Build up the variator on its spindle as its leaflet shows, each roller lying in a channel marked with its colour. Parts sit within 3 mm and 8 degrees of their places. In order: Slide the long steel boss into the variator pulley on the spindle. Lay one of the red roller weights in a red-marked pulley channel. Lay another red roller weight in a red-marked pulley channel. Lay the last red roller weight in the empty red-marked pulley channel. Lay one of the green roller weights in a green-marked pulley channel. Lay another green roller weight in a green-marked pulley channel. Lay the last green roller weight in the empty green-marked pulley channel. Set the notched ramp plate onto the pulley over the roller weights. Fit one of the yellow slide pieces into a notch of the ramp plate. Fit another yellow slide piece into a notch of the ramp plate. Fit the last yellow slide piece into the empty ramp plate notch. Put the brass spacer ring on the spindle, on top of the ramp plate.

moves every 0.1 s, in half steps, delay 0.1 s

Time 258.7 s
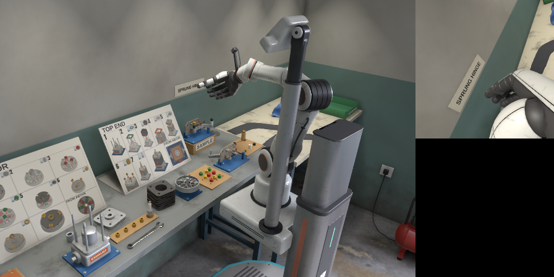C525 R501628665410542512528533590137t521485675i530648677m506649678r482650673l460647646e590588529

hold
B495500500
B482499500
B466499500
B454499500
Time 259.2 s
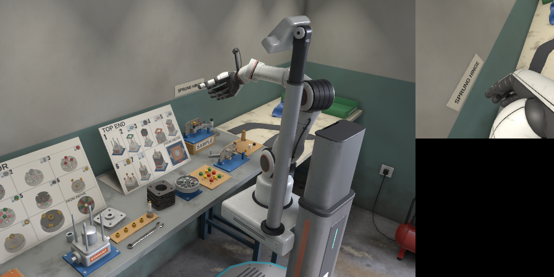C525 R504629662410542512528534590137t521485675i530648677m506649678r482650673l460647646e592588527

R506496495 B449498500
B452498500
B463499500
B478499500
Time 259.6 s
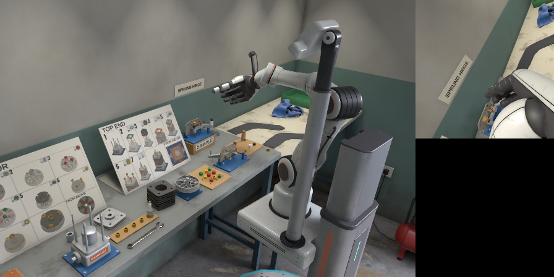C525 R520628646410542512528533590137t521484675i530648677m506649678r482650673l460647646e607588512

hold
hold
hold
hold
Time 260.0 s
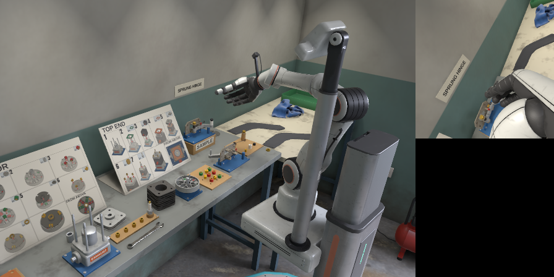C525 R522629645410542512528534590137t521484675i530648677m506649678r482650673l460647646e611588509

hold
hold
hold
R482504484507492491500
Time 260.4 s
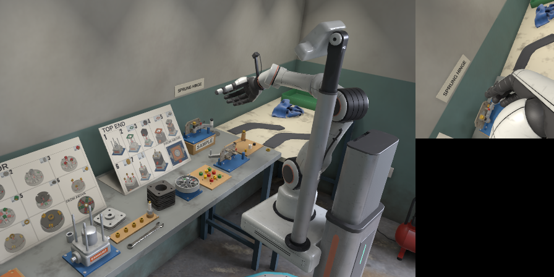C525 R522628644410542512528533590137t521484675i530648677m506649678r482650673l460647646e611588508

R463508465516484482500
R443512447524476478500
R432516436528468473500
R425518428532464473500
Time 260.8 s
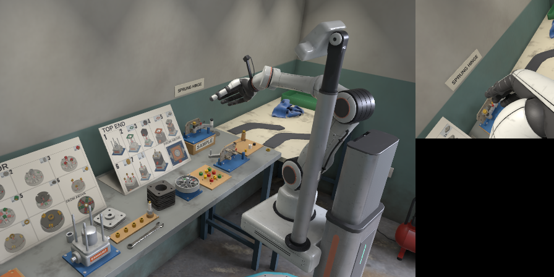C525 R513631635415553506518517597137t521484675i530649677m506649678r482650673l460647646e616589509

R425516428534464475500
R425518426534462477500
R423518427534460479500
R423518427534460481500
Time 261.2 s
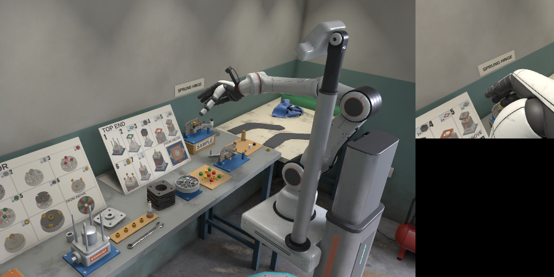C525 R495636617428570500487487598137t521484675i530649677m506649678r482650673l460647646e626589517

R423520425535460483500
R421520423535458485500
R421520423533458487500
R421522421533458489500
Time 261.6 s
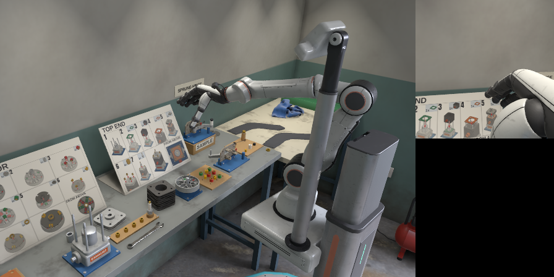C525 R478641601439579500455466583137t521484675i530649677m506649678r482650673l460647646e625586527

R423522421533458489500
R420522419533456491500
R421524421534456493500
R434520434528464495500
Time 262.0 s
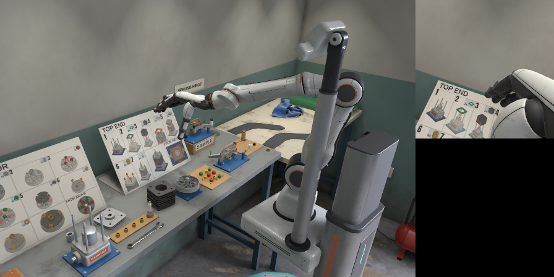C525 R464646586445584502432454557137t521484675i530649677m506649678r482650673l460647646e620584534

R445516443522470496500
R451514450520472498500
R445518445522468498500
R430520432526460496500
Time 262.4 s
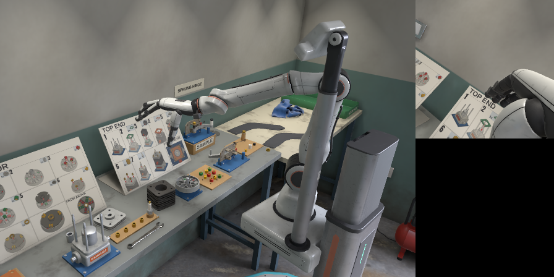C525 R451649573448585505419449529137t521484675i530649677m506649678r482650673l460647646e610581539

R423524423530454495500
R418524419532450495500
R421522423530454497500
R421518423530454499500
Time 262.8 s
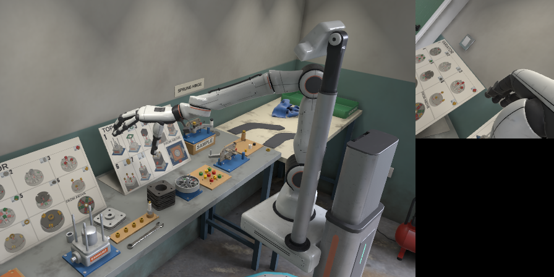C525 R434655556450586508414451488137t521484675i530649677m506649678r482650673l460647646e594581543

R421518421530452501500
R423518423530454501500
R421518421530454503500
R421518421532454503500
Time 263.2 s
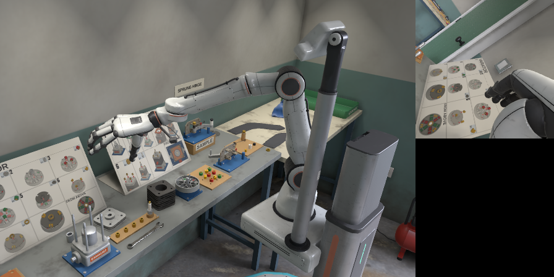C525 R417661538448585511425460448137t521484675i530649677m506649678r482650673l460647646e574584545

R423518423533456505500
R423518421533456507500
R423520421533458507500
R425520424533462509500
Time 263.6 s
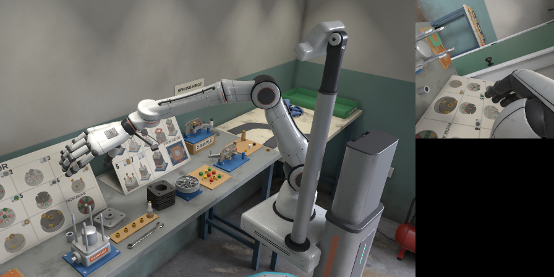C525 R399666520443581514448478417137t521484675i530649677m506649678r482650673l460647646e554592543

R438516437529468509500
R454510454521476508500
R472502474511486507500
R489498491
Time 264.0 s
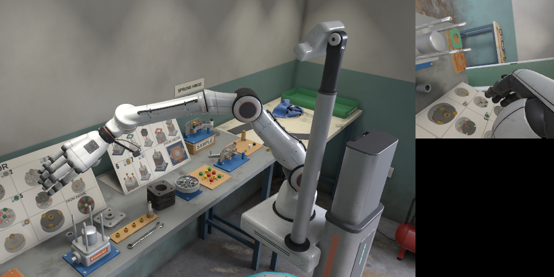C525 R387670508436575517468495405137t521484675i530649677m506649678r482650673l460647646e538603539

hold
hold
hold
hold
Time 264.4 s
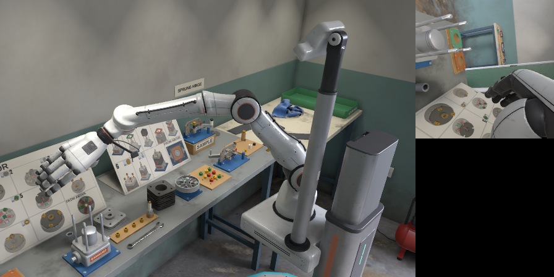C525 R386670507435574516469494405137t521484675i530649677m506649678r482650673l460647646e537605538

hold
R504496502
R504494502502500500500
hold
hold
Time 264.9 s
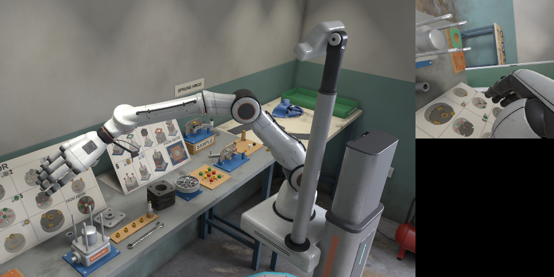C525 R386669508435574517469495405137t521484675i530649677m506649678r482650673l460647646e537604538

hold
hold
Ri498500500m500486500r500495501
Ri495500500m500452489r500467498l501482507
Ri493500499m502424458r502420471l506440505
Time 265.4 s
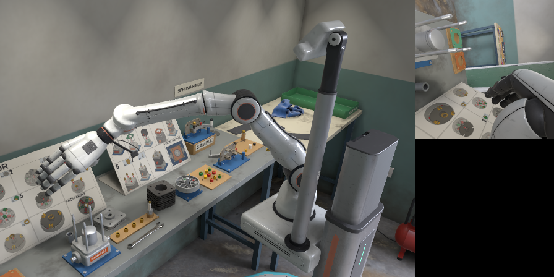C525 R386670507435574517469495405137t521485675i529649677m506638678r482645673l460646646e537605538

Ri494500499m503436436r503419436l510414471
Rm504468450r501453431l507435436
Rr501491458l503475440
R502498500m500498490r501500484l500501472
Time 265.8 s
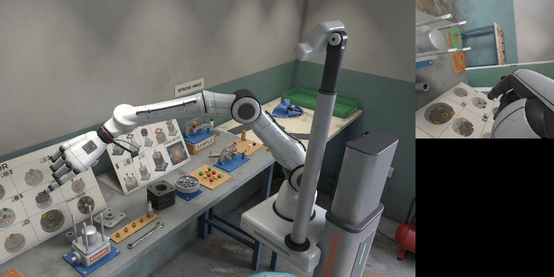C525 R386670508435574517469495405100t521484675i522648676m509563614r485557604l469553602e537604538

Rm500500493r501500494l501501492
Rl501500497
hold
Rr500500499
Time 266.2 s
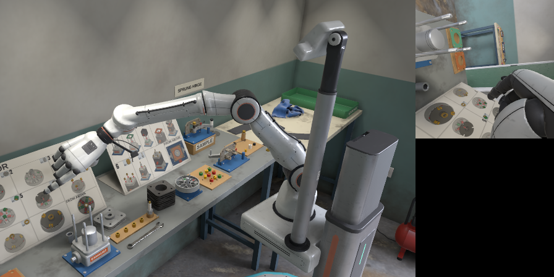C525 R386670507435574517469495405100t521484675i521648676m509562606r486557594l470555585e537605538

Rl500500499
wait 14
R504500498498500500500t500504501i500488502
R504504496498500498500t500510501i500483502
R506506495498502496500t500512501i500483501
R506506495497502494500t500513500i500487500
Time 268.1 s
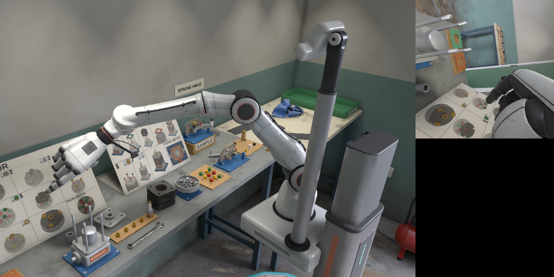C525 R386671507437576516468494405081t522494677i522631678m509562606r486557594l469555585e536605538

R505506493497500494500t500512500i500487500
R503508494496500496500t500512500i500487500
R505510491495502494500t500513500i500487500
R505512491495502492500t500512500i500488500
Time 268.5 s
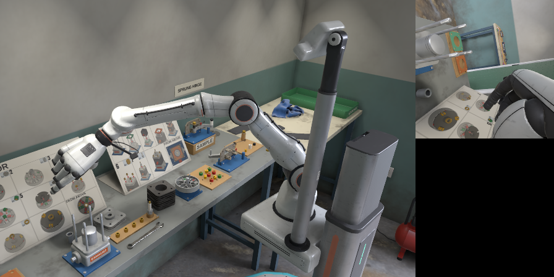C525 R387673505439578515468493406060t522508677i522616678m509562606r486557594l469555585e536606538

R505512491495502492500t500511500i500488500
R505512491495502492500t500511500i500488500
R507512489495502492500t500510500i500489500
R507514487497502492500t500510500i500496500
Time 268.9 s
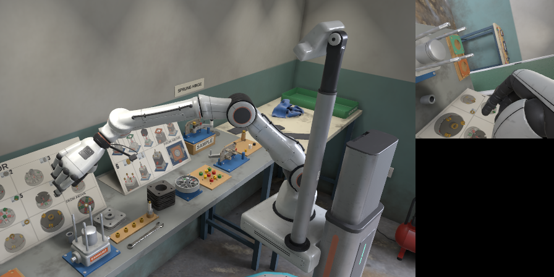C525 R388676503445582513466492406038t522523677i522601678m509562605r486557594l469555585e534608537

R507516487497502492500t500510500i500496500
R507516487495502490500t500501500i500499500
R507516489495502490500t500506499i500490498m500500498r500500498l501500498
R505516490495502490500t500502500i499499500m500499500r500500501l501500500
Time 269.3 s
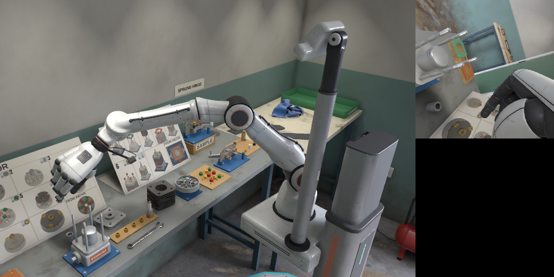C525 R389681500451586512463492407027t522531677i522597678m509562605r486557594l469555585e532610537

R505518488495502490500t500504500m500500501r500500501
R507516487495504490500t499503501
R507516487495504492500t500511498i501489498m500500498r500500498l500500498
R507516487497504492500t500502500i500499500m500501500r500500499l501500500
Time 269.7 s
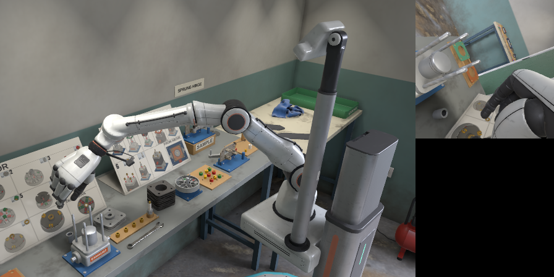C525 R390685498458590510461491409021t521536677i521595678m509562605r486557594l470555585e529613536

R507516487497502490500i500502500m500500501r500500501l500500501
R505516488497502490500i499506501r500500501l500500501
R505518490497504492500
R507516487497504492500
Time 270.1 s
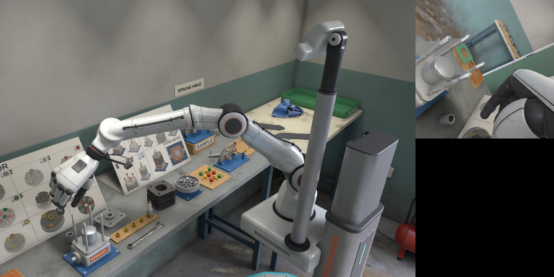C525 R391690495465593509458492410019t521538677i522595678m509562606r486557594l470555585e526617535

R507514489497504492500
R505514490497504492500
R505512490497502492500
R505514490497502494500
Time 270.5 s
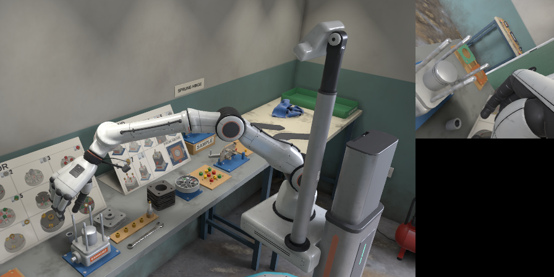C525 R392693492471595508455493411020t521538677i522595678m509562606r486557594l470555585e525620534

R503512492498502496500
R505512493500502496500
R504514496
R502512496
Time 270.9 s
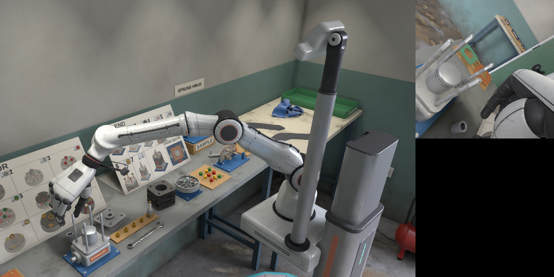C525 R393698491475596508453495412020t521538677i522595678m509562606r486557594l470555585e523623533

R502508498498500500500
R502506498
R502502500500500500500
hold
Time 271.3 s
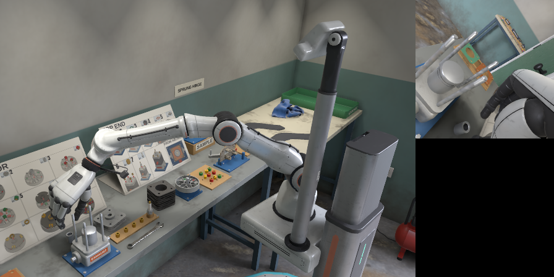C525 R393700490475597507453494412020t521538677i522595678m509562606r486557594l470555585e522623533

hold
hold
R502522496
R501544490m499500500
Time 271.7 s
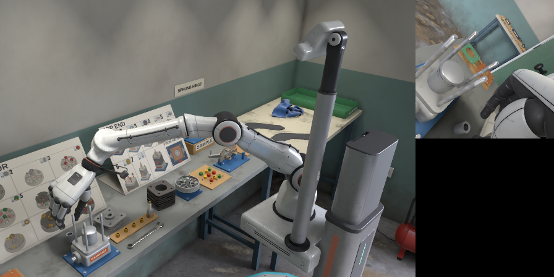C525 R393700490475596507453494412020t521538677i522595678m509562606r486557594l470555585e522624532

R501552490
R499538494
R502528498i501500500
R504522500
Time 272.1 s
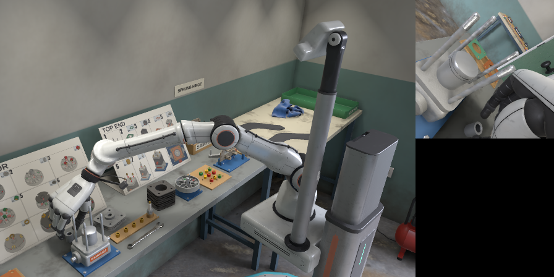C525 R392711488475597507453494412020t521537677i522595678m508562606r486557594l470555585e520627531

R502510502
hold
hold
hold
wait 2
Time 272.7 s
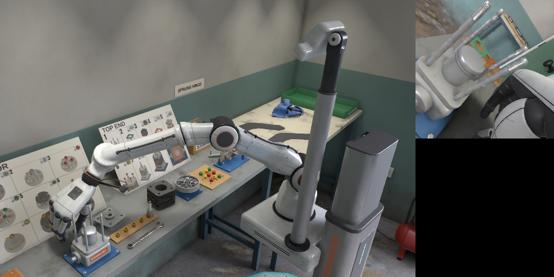C525 R392712488475597507453494412020t521537677i523595678m508562606r486557594l470555585e520628531

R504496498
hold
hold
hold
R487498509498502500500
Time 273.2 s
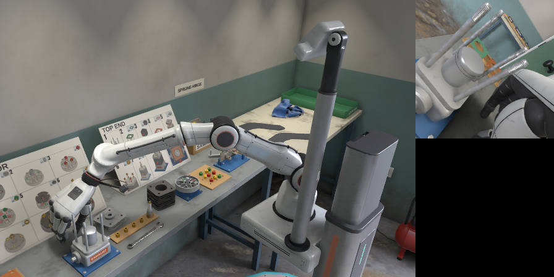C525 R392712488475597507453494412020t521537677i523595678m508562606r486557594l470555585e520628531

R472498519
R472498519
R481498512
R490496505500500502500
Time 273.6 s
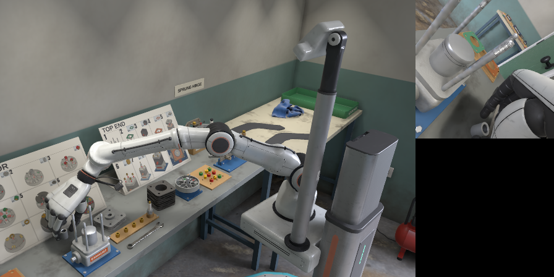C525 R387712491475597506452494412020t521537677i523595678m508562606r486557594l470555585e517634532

hold
hold
hold
Rt500506500i500495500m499500500
Rt500511500i501490500
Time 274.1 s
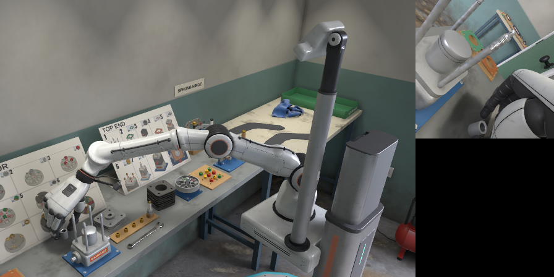C525 R386712491475597507452494412020t521537677i523595678m508562606r486557594l470555585e516636533

Rt500503499i500497499m499500499
Rt501507498i501493498m500500496r500501497l501501497
Rt500501500i500498500m500500499r500501500l501500500
Rt500506499i500494499m501500499r500500499l500500499
